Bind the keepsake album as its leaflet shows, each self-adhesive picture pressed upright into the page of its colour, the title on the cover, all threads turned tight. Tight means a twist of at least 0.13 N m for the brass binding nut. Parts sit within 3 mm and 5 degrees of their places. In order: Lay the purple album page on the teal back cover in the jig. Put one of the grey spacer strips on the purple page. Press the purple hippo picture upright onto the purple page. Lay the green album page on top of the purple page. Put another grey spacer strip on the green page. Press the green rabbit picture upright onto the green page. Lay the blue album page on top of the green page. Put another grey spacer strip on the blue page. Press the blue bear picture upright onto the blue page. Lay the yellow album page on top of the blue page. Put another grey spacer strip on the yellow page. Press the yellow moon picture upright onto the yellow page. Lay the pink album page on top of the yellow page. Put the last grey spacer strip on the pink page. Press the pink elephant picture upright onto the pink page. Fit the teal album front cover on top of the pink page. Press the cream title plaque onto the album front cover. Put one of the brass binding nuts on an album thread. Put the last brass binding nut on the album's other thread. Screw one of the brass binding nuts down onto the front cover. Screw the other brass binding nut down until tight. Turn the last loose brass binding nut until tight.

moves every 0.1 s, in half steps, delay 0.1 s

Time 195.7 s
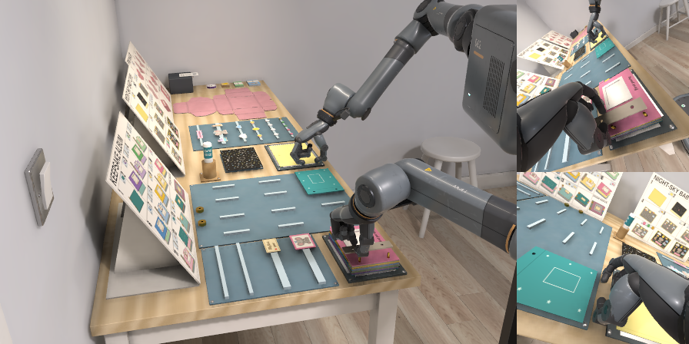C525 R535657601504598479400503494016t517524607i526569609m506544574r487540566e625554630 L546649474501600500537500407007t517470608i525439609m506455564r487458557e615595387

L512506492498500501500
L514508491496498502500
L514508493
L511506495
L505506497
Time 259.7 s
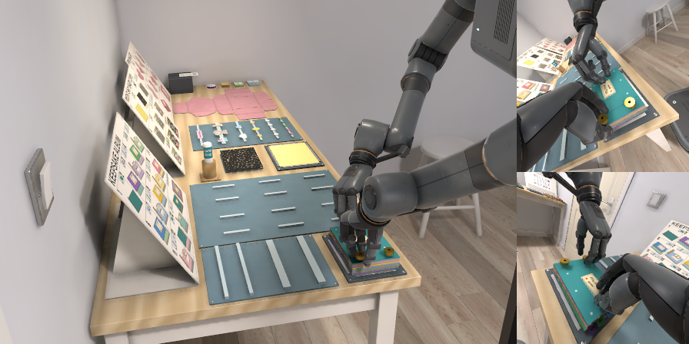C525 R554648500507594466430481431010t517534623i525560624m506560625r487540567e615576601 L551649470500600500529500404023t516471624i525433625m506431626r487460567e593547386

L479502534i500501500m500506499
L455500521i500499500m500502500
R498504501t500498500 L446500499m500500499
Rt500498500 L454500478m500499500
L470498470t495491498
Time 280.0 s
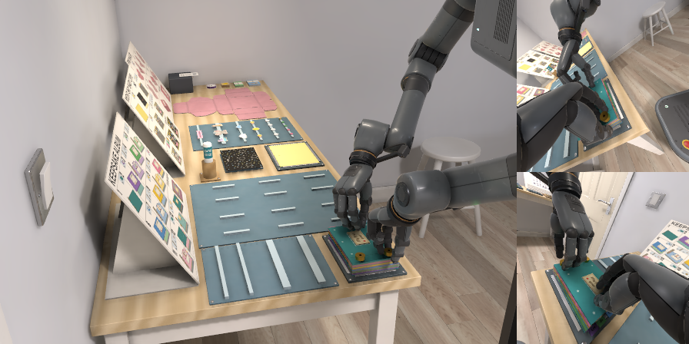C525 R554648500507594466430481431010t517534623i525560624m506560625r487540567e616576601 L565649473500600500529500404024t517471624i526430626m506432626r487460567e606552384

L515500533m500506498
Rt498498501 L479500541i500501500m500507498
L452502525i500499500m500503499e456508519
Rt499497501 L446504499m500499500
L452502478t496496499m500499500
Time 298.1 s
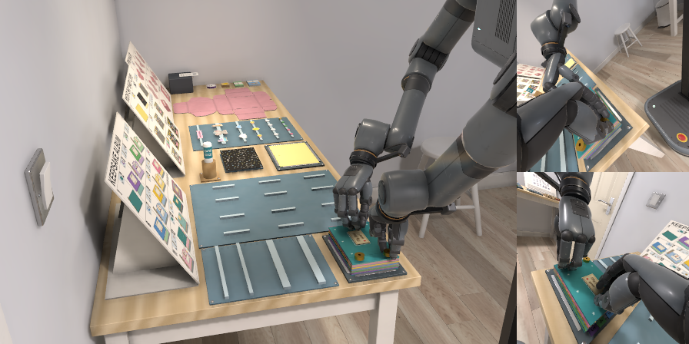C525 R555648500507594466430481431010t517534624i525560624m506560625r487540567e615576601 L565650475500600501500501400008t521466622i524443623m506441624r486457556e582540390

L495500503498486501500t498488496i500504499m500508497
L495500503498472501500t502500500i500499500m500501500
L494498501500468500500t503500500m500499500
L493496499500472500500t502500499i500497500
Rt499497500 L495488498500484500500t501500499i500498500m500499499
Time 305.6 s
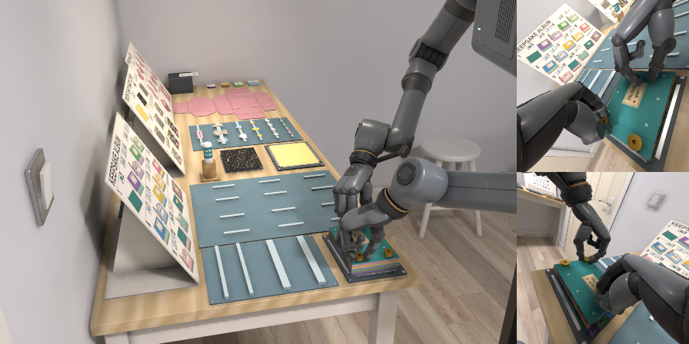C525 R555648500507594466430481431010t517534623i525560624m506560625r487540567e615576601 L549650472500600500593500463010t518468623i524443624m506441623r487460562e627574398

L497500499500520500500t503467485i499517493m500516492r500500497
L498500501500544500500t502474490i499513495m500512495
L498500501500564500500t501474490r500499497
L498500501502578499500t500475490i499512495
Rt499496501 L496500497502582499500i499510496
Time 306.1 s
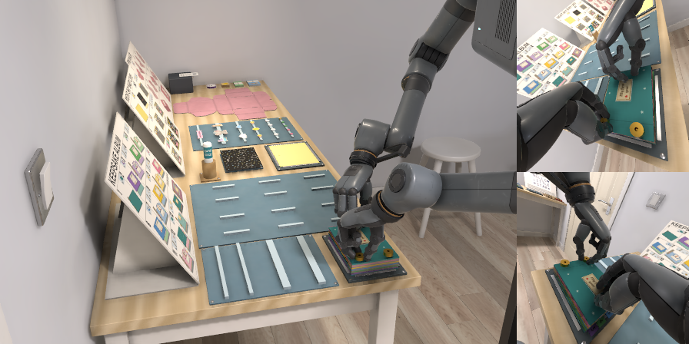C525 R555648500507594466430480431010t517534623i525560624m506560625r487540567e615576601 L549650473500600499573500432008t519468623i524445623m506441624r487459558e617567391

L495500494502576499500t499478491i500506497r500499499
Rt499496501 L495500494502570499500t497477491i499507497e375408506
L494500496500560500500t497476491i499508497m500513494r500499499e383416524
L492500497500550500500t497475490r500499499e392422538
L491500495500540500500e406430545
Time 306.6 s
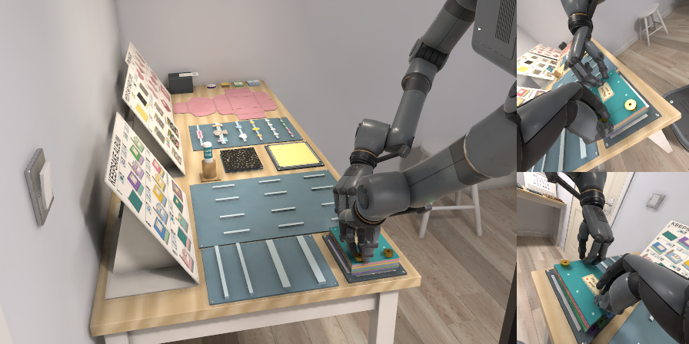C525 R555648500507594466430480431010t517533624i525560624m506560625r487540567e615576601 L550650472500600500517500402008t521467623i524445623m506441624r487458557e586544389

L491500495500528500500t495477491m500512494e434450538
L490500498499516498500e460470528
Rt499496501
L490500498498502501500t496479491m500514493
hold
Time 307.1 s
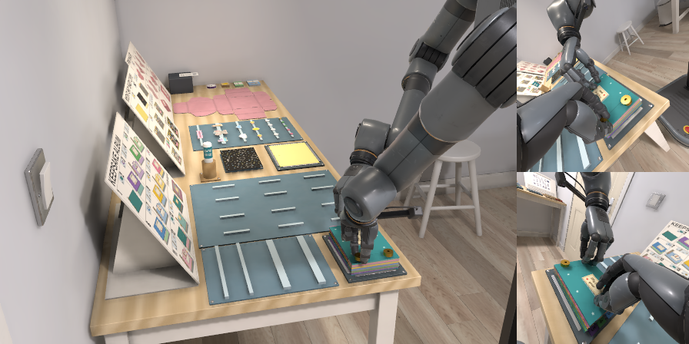C525 R555648500507594466430480431011t517533624i525560624m506560625r487540567e615576601 L550650472500600500500500400008t519466623i524444624m506440624r486457556e572533397

hold
Lt496478491m500515493
hold
Lt497485495i500506498m500510496
L488500499500494500500t500496499i500501499m500503499
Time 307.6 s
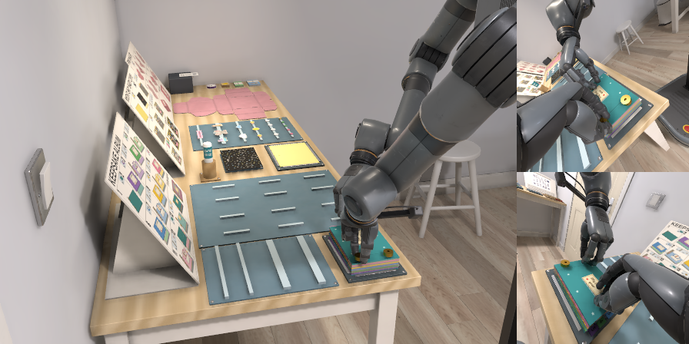C525 R555648500507594466430480431010t517533624i525560624m506560625r487540567e615576601 L550650472500600500499500400008t518466623i524444624m506440624r486457556e572533397

L489498501500486500500t501501500i500499500m500499500
L490498502501472502500t500501500i500499500m500499500
L492498502501462502500t500501500i500498500m500498500
L495498498501458502500t499501499i500498500m500497500e589564464
L496500500498454501500i500499500e585560478
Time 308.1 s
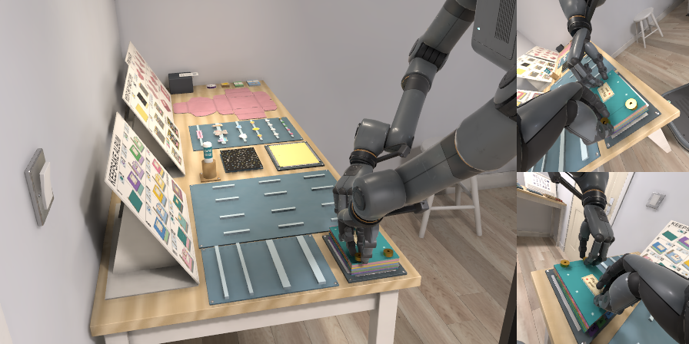C525 R555648500507594466430481431011t517533624i525560624m506560625r487540567e615576601 L549649472501600500522500402015t520471623i525440624m506438624r486457556e583542390

L496502502498440501500i500500499e600570486
L499504503501426502500e615582499
L501504502501416502500
L501502502499406503500e629598543
Rt498497500 L500500500499418503500t498501501i500496501m500505500r500503511
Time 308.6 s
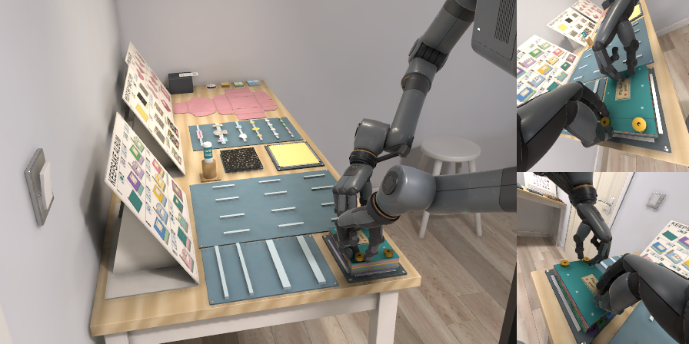C525 R554648500507594466430481431011t517533624i525560624m506560625r487540567e615576601 L548650472501600500577499436018t518473623i525440623m506436624r486457556e610562389

L498500501499452503500
L499502503500482500500m500505500
L499502503500494500500t500495499i500501500m500502499
L499502503500502500500t502479494i499509497m500508496r500499498
L501500502500512500500t504467487i499516495m500513493r500500497
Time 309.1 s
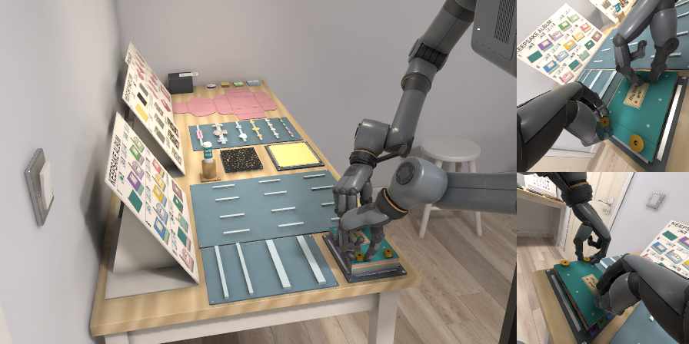C525 R555648500507594466430481431011t517533623i525560624m506560625r487540567e615576601 L548650472500600500593500464016t517472623i525437624m506441624r487460567e624573396

Rt499498501 L499500503500528500500t503472489i499511496m500512494r500500497
L497500504500550500500t503472488i499512495m500514493r500500497
L499500503500568500500t503469486i499514494m500515492r500500497
L500500504502578499500t503467485i499515494m500516492r500500497
L499500503502578499500m500515492r500500497
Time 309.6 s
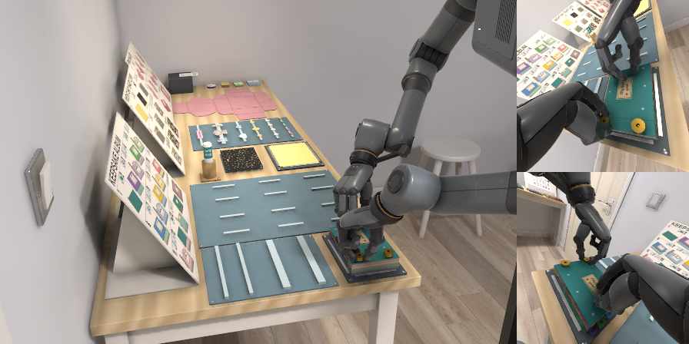C525 R555648500507594466430481431011t516533624i525560624m506560625r487540567e615576601 L549650472500600499570500429010t518468623i525441623m506443623r487460562e614564390

L499500503502568499500t503467484
L499500503501558497500r500499497
L501500502501554497500t502468485m500513493
L502500504502552499500
L501500502501546497500t501469486i499514494r500499499
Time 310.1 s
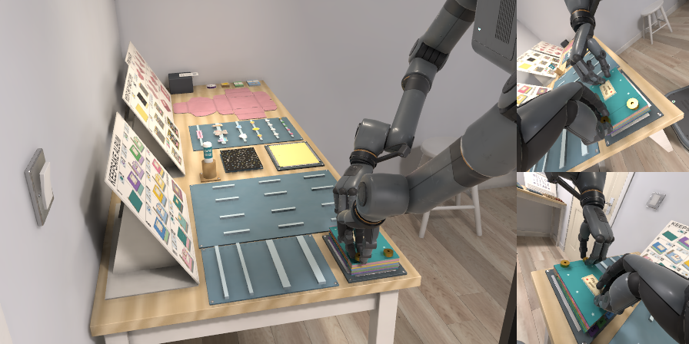C525 R555648500507594466430481431011t517533624i525560624m506560625r487540567e615576601 L549650472499600500516500401010t519468623i525440623m506443623r487459557e578538392

L498498501499532498500
L498498501499518498500
Rt499498500 L500500500t500470487m500512494r500499499
L500500500500504500500
hold
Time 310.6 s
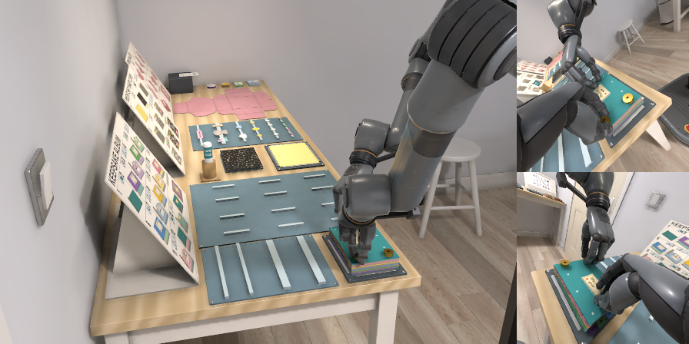C525 R555648500507594466430481431010t517534623i525560624m506560625r487540567e615576601 L549650472500600500500500400010t519467623i525440623m506443623r486458556e566529402

hold
L503500505500484500500t499479492i499511496m500509495
L503498507499470498500t500494498i500503499m500503499
Rt498498501 L504496503500468500500t501499500i500498501m500499501
R500502500t498495501i500504500m500503500 L501494502500472500500t501500499i500497500m500499500
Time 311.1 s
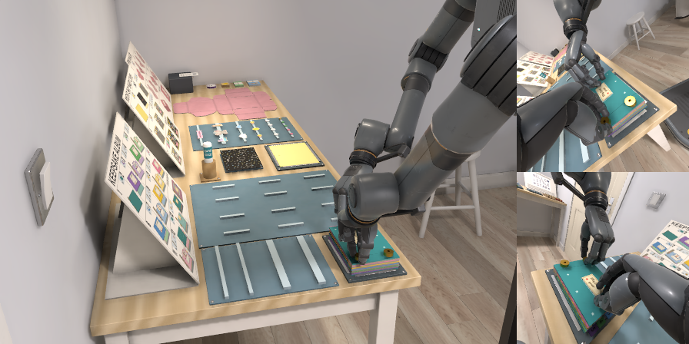C525 R555648500507594466430481431011t517533623i525560624m506560625r487540567e615576601 L549650472501600500514500401012t517470623i525440623m506443624r486457556e574535395

R499492503t499488501i501509500m500509500 L500486500500484500500t501500499i500496500m500498499
R498476505t499486500i501509500 L498476501501494502500m500498499
R494446516t500490500m500506500 L493456494t500501500i500499500r500500501
R493422528t501499499 L488438488t500505501i500496501m500492501r500501505
R492416544 L473434475t499506501i500495501m500491501
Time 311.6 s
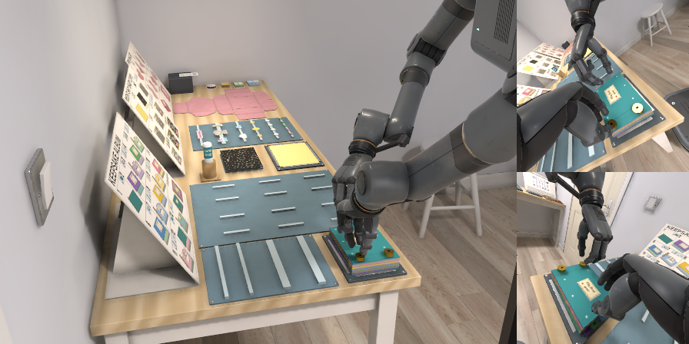C525 R554640502507594466430481432033t516520624i526569624m506569625r487540567e615573604 L548642472500600500524500403016t518471622i525436623m506439623r486457557e584538388

R489420552t501503500 L460446466i500495501r500501505
R491444537 L457468465i500497501r500501505
R493470519 L461488470r500501505
R498482510 L467498473501500497500i500499500m500499500
R498486505 L470498474499500498500
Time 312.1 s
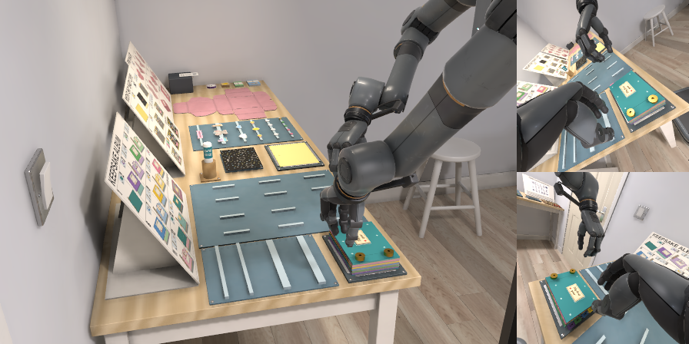C525 R552625512507594466430481431030t517523624i526570624m506570625r487540567e613559616 L538632463500600501524501403029t517476623i526431625m506431624r487459565e577519389

L471496476
L483498484t499500500r500500501e461462549
L494498492e482486524
L500500496e496496506
hold
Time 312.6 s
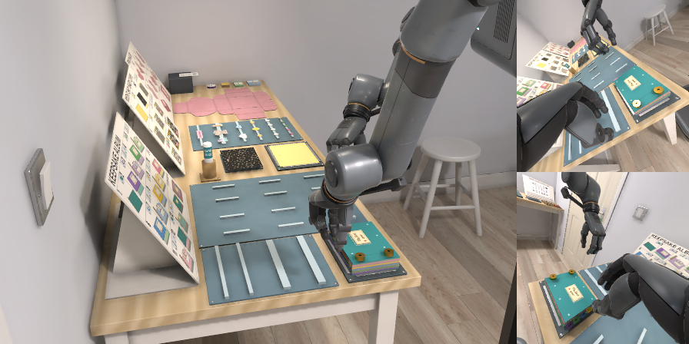C525 R552624512507594466430481431030t517524624i526570624m506570625r487540567e613558617 L533631459500600500524500403030t517476623i526430625m506430624r487459567e564505403

hold
hold
L499500503
hold
hold
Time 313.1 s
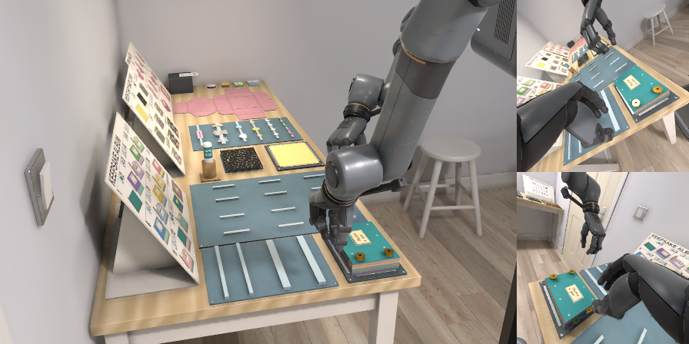C525 R552624512507594466430481431030t517524624i526570624m506570625r487540567e613558617 L534632459501600500524500403030t517476623i526430625m506430624r487459567e564505403

hold
hold
hold
hold
hold
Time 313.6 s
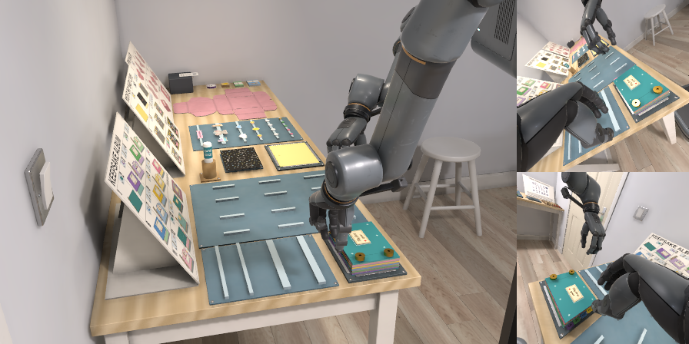C525 R552624512507594466430481431030t517524624i526570624m506570625r487540567e613558617 L534632459501600500524500403030t517476623i526430625m506430624r487459567e564506403

hold
hold
hold
hold
hold
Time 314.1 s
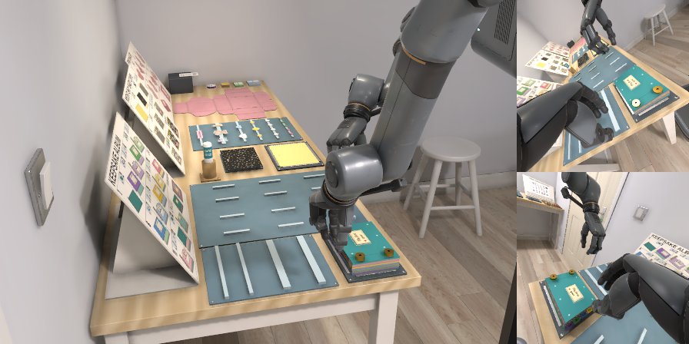C525 R552624512507594466430481431030t517524624i526570624m506570625r487540567e613558617 L534632459501600500524500403030t517476623i526430625m506430624r487459567e564506403

done
